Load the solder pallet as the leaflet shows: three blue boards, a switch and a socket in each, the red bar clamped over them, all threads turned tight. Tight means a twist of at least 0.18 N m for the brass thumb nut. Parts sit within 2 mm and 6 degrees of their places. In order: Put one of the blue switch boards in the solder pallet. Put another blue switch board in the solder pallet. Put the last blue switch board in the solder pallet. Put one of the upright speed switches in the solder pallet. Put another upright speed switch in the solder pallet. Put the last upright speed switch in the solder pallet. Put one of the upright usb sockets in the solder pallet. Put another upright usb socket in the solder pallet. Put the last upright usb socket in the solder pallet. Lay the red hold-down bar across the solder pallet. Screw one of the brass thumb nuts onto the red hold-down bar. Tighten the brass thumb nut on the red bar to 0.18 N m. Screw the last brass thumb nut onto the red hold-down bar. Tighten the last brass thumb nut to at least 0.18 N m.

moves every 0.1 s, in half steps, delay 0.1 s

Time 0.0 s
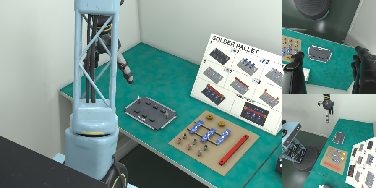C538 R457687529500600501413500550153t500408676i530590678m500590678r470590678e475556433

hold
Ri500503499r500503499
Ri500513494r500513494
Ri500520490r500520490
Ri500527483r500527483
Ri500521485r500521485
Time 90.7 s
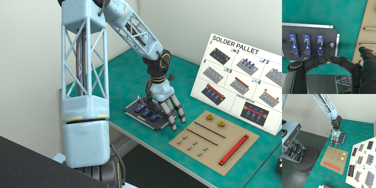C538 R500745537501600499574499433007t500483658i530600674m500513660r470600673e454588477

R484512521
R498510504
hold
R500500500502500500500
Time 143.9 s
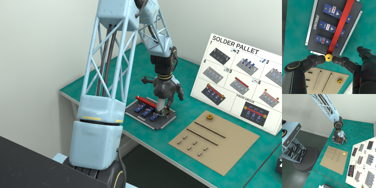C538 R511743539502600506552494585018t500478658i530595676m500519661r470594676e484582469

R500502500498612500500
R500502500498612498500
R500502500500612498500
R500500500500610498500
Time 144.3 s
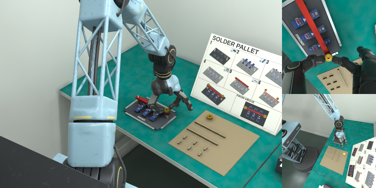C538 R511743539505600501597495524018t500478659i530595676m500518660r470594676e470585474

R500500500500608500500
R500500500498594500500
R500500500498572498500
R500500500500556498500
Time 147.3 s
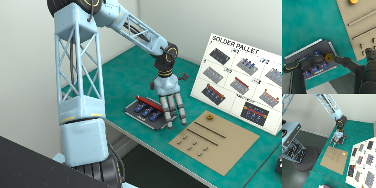C538 R510743538502600495531495405028t500474658i530616664m500524660r470618662e447597483

Ri500506495r500504497
hold
Rt500501499i500503497
Ri500505496r500502498
Rt500503500i500504496m500498500r500502498
Rt500505500i500504496m500495500
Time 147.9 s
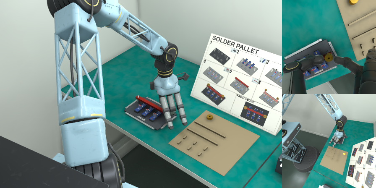C538 R510743538502600495531495405028t500474658i530621660m500524660r470623659e447597483

hold
Rt500504500m500495500
Rt500503500m500495500
Rt500498500m500495500
Rt500501498i500504497m500495497r500501499
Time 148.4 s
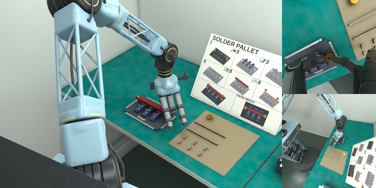C538 R510743539502600495531495405018t500478659i530620661m500519661r470622659e447597483

Rt500506496i500500499m500489494r500498501
Rt500511494i500496503m500483490r500494505
Rt500511494i500492506m500482489r500493506
Rt500513494i500492506m500480489r500494505
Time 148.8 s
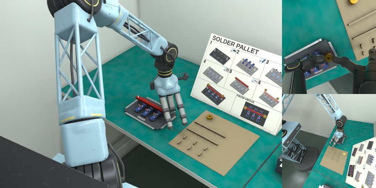C538 R511743538502600495531495405018t500477658i530619662m500518660r470616665e447597483

R500498500500504500500i500492506r500495504
R500500500500510500500i500492505r500495503
R500500500500514500500i500492505r500497502
R500500500500518500500i500492505r500498501
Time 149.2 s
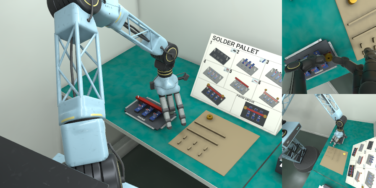C538 R510743538501600495528495404018t500478658i530610668m500519661r470609669e447597483

R500500500500516500500i500492505r500496503
R500500500500496500500i500492504r500496502
hold
Rr500501499
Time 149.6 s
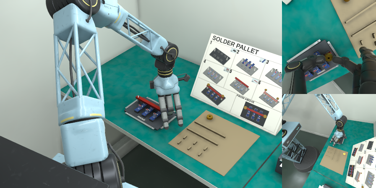C538 R510743538501600495522495403018t500478658i530600674m500519661r470607671e447597483

Ri500497501
hold
Rt500508496m500486493r500504498
Rt500502499i500501500m500496498r500500501
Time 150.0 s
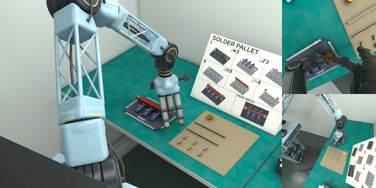C538 R510743538501600495525495403018t500478658i530595676m500519661r470602674e447597483

Rt500499500i500502499m500501500r500498501
hold
Rt500498500m500502500
Rt500497500i500506497m500503500r500507496
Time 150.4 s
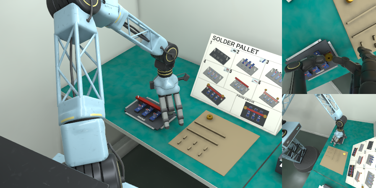C538 R510743538501600495525495403019t500477658i530597675m500520661r470598676e447597483

Rt500496500i500516491m500505500r500517489
Ri500520488r500514491
Ri500518488m500502499r500516489
Ri500512491r500510493
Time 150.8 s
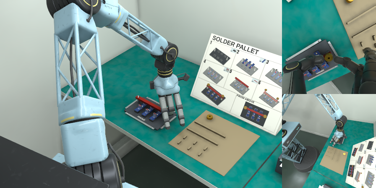C538 R510743538501600495525495403027t500474658i530614666m500524661r470609669e447597483

Ri500507494
Ri500504496r500505495
Ri500503498r500507493
Rr500507494
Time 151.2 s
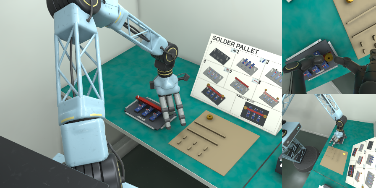C538 R510743538501600495525495403028t500473658i530624658m500524660r470620661e447597483

hold
hold
R504490498500492500500
R508478499500480500500
R520454500500452500500
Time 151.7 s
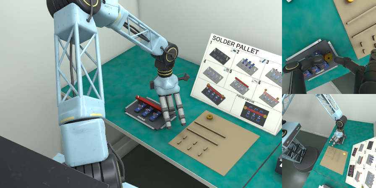C538 R511743538501600495527495404028t500473658i530624657m500524660r470625657e447597483

R530436498500422500500
R540440497500402502500
R542462497500398502500
R542484499500398502500
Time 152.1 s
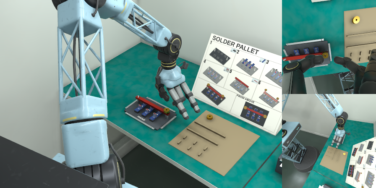C538 R517731538503600497574495433028t500473658i530624657m500524660r470625657e458586475

R540494499500400500500
R541498495500402500500
R538500497500404502500
R538500497500404502500
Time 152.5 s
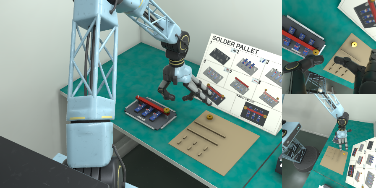C538 R524730538505600499599495488028t500473658i530624657m500524660r470625657e468583472

R540498499500404502500
R540498497500404502500
R540500497500404502500e570496477
R540502497502404502500e568498477
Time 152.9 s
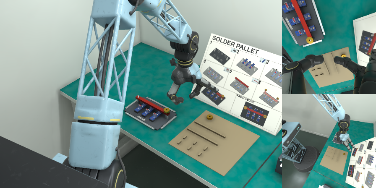C538 R532730538504600502585496553028t500473658i530624657m500524660r470625657e483581468

R538500497502404502500e570502475
R540500497500404502500e574504474
R540500497500404500500
R540502499500404500500
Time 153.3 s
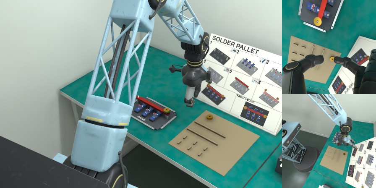C538 R541730537501600503525496597028t500473658i530624657m500524660r470625657e501581462

R538502499500404502500
R540506499500402502500
R542522497502402502500
R540544497502402502500
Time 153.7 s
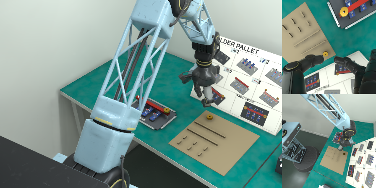C538 R548731537499600503466497594028t500473658i530624657m500524660r470625657e511584458

R536568497500412500500
R530584498500428500500
R516576499500454500500
R508552499502480500500
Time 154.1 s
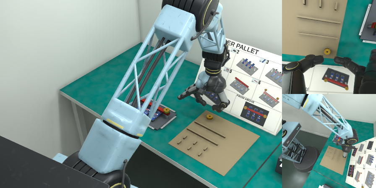C538 R555742537497600501418497557028t500473658i530624657m500524660r470625657e526594458

R500524500
hold
hold
hold
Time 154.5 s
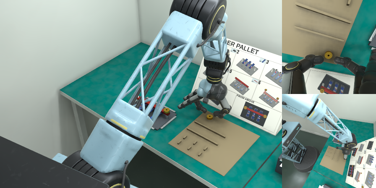C538 R557750537497600502413496550028t500473658i530624657m500524660r470625657e530599459

hold
R500502500
R498504498
R498508498
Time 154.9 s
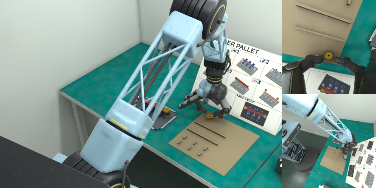C538 R557750536497600502413496550028t500473658i530624657m500524660r470625657e530599459

R498510500
R500512500
R500512500
R500510500
